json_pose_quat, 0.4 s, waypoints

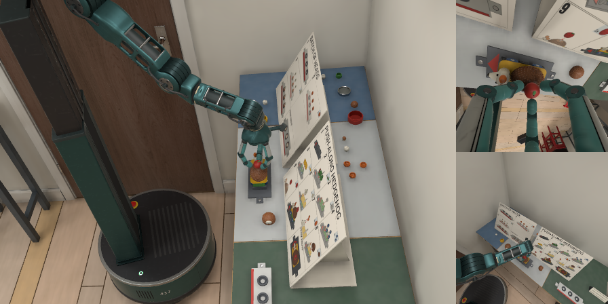R 473 -311 98, -11 -22 -97, -45 -86 24, 33, tips 0 -25 152, 21 12 152, -21 12 151. Base. Camera 292 -1454 1417, 5 68 -73, 97 -21 -12
{"arm": {"position": [0.473, -0.311, 0.098], "rotation": [0.120, 0.964, -0.235, -0.029], "gripper": 0.033, "thumb": [0.000, -0.025, 0.152], "index": [0.021, 0.012, 0.152], "middle": [-0.021, 0.012, 0.151]}, "base": [0.000, 0.000, 0.000]}

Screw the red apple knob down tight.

{"arm": {"position": [0.473, -0.312, 0.097], "rotation": [0.118, 0.969, 0.216, 0.027], "gripper": 0.035, "thumb": [0.000, -0.026, 0.152], "index": [0.022, 0.013, 0.152], "middle": [-0.022, 0.013, 0.152]}}
